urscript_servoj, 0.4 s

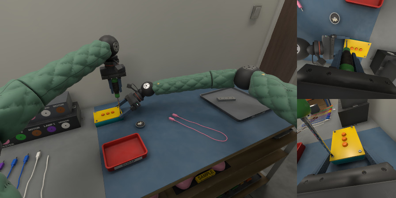R joints 93 34 -102 86 -33 33 -63, 911 25 33, 13 87 -47, 99 -15 -1, 100. L joints 100 24 -84 80 97 -101 -135, 880 31 182, 0 0 -100, 21 98 0, 29. Torso joints 456. Base. Camera 267 210 487, 74 -44 -51, -53 -85 -4
servoj([1.6313, 0.5983, -1.7845, 1.5060, -0.5818, 0.5772, -1.1041]) # right
rq_move(24) # right
servoj([1.7485, 0.4113, -1.4733, 1.3927, 1.6939, -1.7546, -2.3574]) # left
rq_move(187) # left
set_torso([0.456])
set_base([0.000, 0.000, 0.0000])

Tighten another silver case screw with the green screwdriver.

servoj([1.6335, 0.5990, -1.7838, 1.5072, -0.5817, 0.5782, -1.1038]) # right
rq_move(51) # right
servoj([1.7830, 0.4214, -1.5156, 1.3972, 1.7289, -1.7377, -1.4816]) # left
rq_move(231) # left
set_torso([0.454])
